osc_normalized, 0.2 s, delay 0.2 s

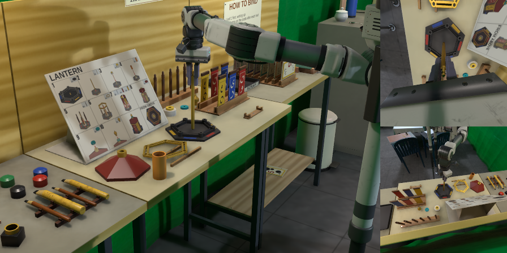R 826 202 187, -1 0 -100, 72 69 0, 12. Base. Camera -519 1081 677, 78 -50 -38, -54 -84 0

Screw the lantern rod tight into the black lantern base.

[-0.001, 0.004, 0.000, 0.000, -0.006, -0.663, 1.00, 0.000, 0.000, 0.000]
